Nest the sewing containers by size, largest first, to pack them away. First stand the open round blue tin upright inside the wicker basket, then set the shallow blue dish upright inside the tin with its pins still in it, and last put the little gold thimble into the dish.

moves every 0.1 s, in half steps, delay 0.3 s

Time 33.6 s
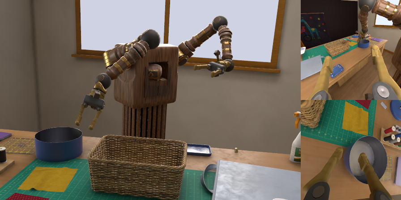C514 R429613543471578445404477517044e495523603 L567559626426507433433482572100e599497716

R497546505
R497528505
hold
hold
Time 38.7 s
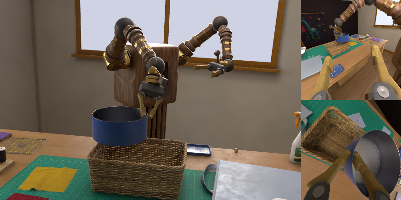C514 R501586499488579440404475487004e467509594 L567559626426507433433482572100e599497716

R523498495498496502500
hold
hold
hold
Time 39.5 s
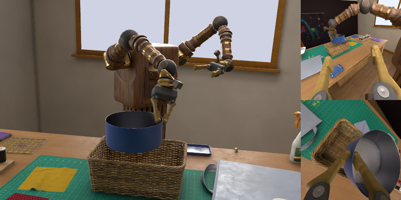C514 R510587493490579439405475483004e472519590 L567559626426507433433482572100e599497715

R497512508497500505500
R497530507497500507500
R497552507
R497560507
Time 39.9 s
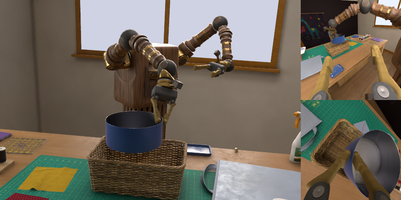C514 R510587493490578439405475483004e472519590 L567559626426507433433482572100e599497715

R497566510
R496566513
R496564513
R496558513
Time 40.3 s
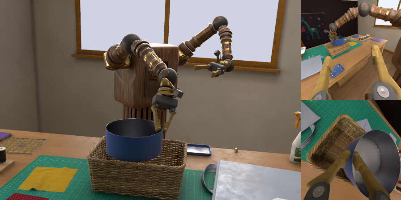C514 R510598492489578439405474484004e475525589 L567559626426507433433482572100e599497715

R496546513
R496536513e525582494
R496526515e526574498
R496520515e522572497
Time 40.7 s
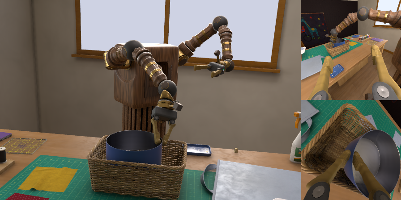C514 R510609492489578438405474484004e476531587 L567559626426507433433482572100e599497715

Re518564497
R494508517500500502520
R494498515500500500500
hold
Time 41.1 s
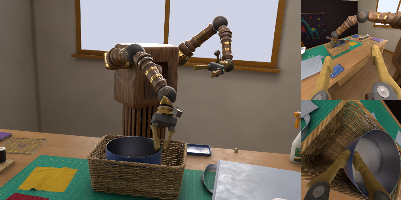C514 R511613492489578438405473483004e478535587 L567559626426507433433482572100e599497716

R496498513
hold
hold
R496496513498500500500
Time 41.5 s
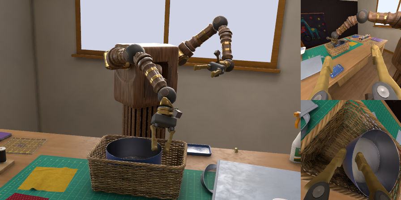C514 R510613492489578439405474484026e478534587 L567559626426507433433482572100e599497715

hold
hold
hold
hold
hold
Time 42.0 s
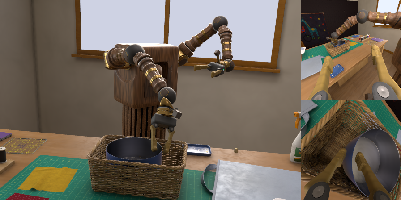C514 R510613492489578439405474484026e478535587 L567559626426507433433482572100e599497715

hold
R500494512
hold
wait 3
R495474511498500500505
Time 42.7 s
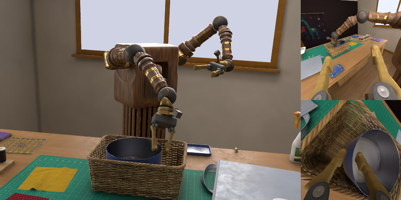C514 R511613492489578438405474484026e478534587 L567559626426507433433482572100e599497715

R497450510
R497416510
R500404516500496500522
R520416540502484498500e499470510
R540442569505470495532e500458516
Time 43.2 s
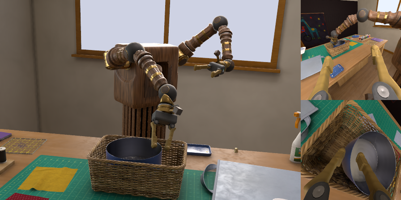C514 R511607492489578438405474484031e477530588 L567559626426507433433482572100e599497715

R560470593505458493500e501458518
R569484599505454493523
R569500601505452493500
R569510599507452493511
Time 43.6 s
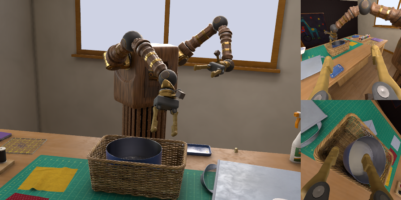C514 R515596498496579439406476474071e475520591 L567559626426507433433482572100e599497715

R568518597507452491500
R566524596507452491506
R564532594507452491500
R562536592507452491500e494540471
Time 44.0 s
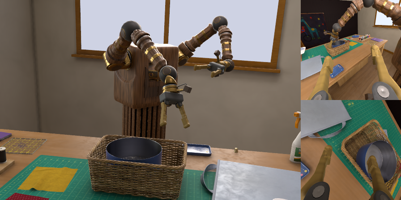C514 R528597516518581444418481446094e472508596 L567559626426507433433482572100e599497716

R560540593507452491500e493550465
R560542593507452491500e488560459
R558544593507452491500e483574450
R558546593507452491500e476586445
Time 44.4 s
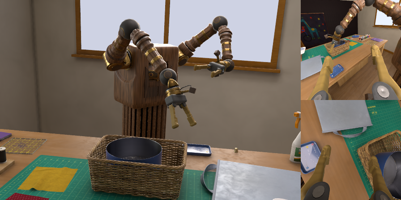C514 R537602528534582453432487428100e471508596 L567559626426507433433482572100e599497716

R555548591507452491500e473602439
R555548591507452491500e471614439
R553546589507454491500
R550542584507456489500
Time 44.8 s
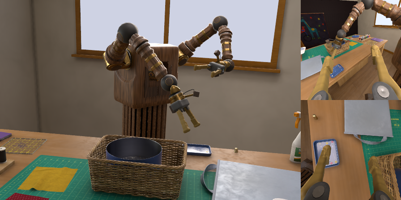C514 R548610544550581470457494410100e468514591 L567559626426507433433482572100e599497715

R541546573505462491500
R533548558503470492500
R520548542501482496500
R510542527
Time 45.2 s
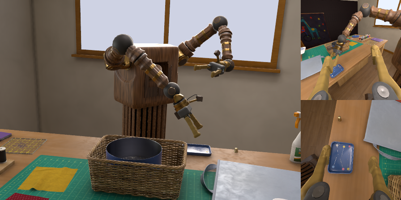C514 R557618556560579488481499402100e463528584 L567559626426507433433482572100e598497716

R502526516500496498500
R500512512
hold
hold
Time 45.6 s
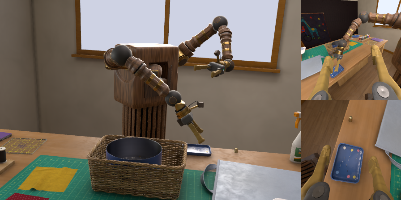C514 R560626561562578494489501401100e464537582 L567559626426507433433482572100e598497716

hold
R499512506
R501526504
R501536504
R501536504
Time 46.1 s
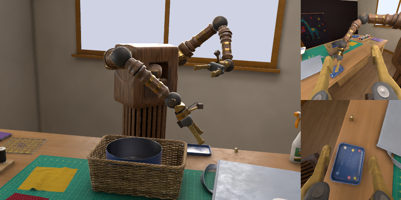C514 R560626561562578494490501401100e463538582 L567559626426507433433482572100e599497716

R499532506
R499526508
R499520508
R499516508
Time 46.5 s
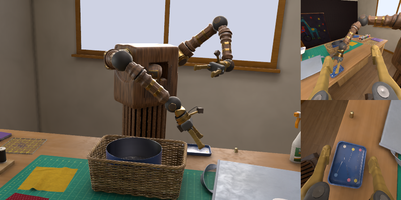C514 R560633560562578494490501401100e465544581 L567559626426507433433482572100e599497716

R497510510
R497504510
hold
hold
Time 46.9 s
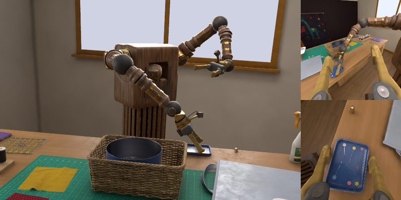C514 R560637559562578494490501401100e465546581 L567559627426507433433482572100e598497716

hold
hold
hold
R500498512
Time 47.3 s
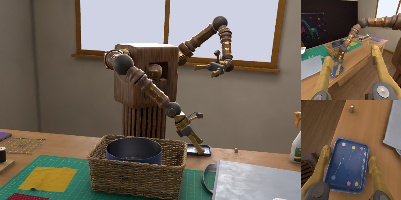C514 R560637559562578494490500401100e466546581 L567559626426507433433482572100e599497716

R500498514
hold
hold
hold
